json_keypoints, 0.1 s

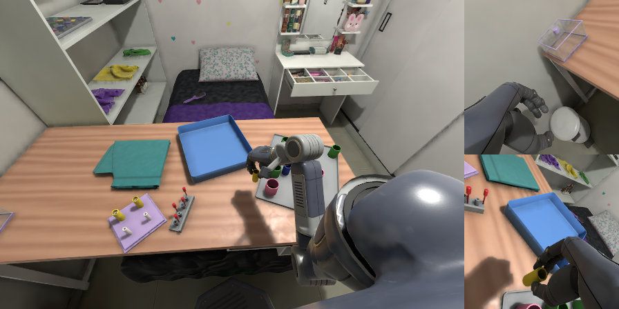R 400 -278 139, -1 0 -100, 96 27 -1, 14, tips 15 32 124, 24 62 125, 6 59 124, -11 42 56, -22 42 51. L 342 495 166, 0 0 -100, -61 -80 0, 29, tips 14 -25 124, 24 -69 125, 6 -69 125, -10 -40 66, -21 -39 60. Base. Head -26 49. Camera 103 -34 664, 59 -29 -75, -44 -90 0
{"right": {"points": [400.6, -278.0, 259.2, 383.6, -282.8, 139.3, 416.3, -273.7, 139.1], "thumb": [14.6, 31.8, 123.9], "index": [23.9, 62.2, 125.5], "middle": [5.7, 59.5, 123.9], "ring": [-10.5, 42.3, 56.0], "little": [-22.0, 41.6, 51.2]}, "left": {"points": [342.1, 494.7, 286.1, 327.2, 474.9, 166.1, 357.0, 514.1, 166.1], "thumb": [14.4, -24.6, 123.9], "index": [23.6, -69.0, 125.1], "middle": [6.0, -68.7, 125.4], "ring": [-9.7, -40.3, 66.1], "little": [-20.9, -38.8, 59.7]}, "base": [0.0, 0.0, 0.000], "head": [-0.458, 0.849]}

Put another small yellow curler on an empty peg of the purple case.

{"right": {"points": [406.0, -222.7, 258.9, 395.9, -226.8, 139.0, 414.5, -219.5, 138.9], "thumb": [16.5, 40.8, 121.4], "index": [22.4, 54.0, 122.8], "middle": [5.9, 58.3, 123.6], "ring": [-10.7, 42.4, 55.8], "little": [-21.4, 40.8, 51.5]}, "left": {"points": [341.9, 494.9, 286.0, 327.0, 475.1, 166.1, 356.7, 514.2, 166.0], "thumb": [14.4, -24.8, 123.9], "middle": [6.0, -68.8, 125.4], "ring": [-9.7, -40.3, 65.8], "little": [-20.7, -38.6, 59.6]}, "base": [0.0, 0.1, 0.000]}
